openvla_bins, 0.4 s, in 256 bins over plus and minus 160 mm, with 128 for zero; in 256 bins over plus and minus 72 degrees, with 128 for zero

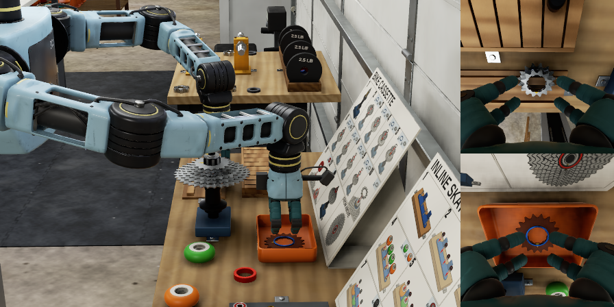R 103 151 1467, 2 94 35, 0 35 -94, 28, tips 19 -22 109, 19 22 109, -19 22 109, -19 -22 109. L -27 42 1723, 2 94 35, -1 35 -94, 50, tips 19 33 116, 19 -33 117, -19 -33 117, -19 34 117. Base. Camera 682, -2 -94 -35

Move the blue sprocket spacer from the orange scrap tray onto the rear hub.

128 143 134 128 128 128 65 128 128 128 128 128 128 128 128 128 128 128 128 128 128 128 128 128 128 115 128 128 128 128 128 128 128 128 128 128 128 128 128 128 128
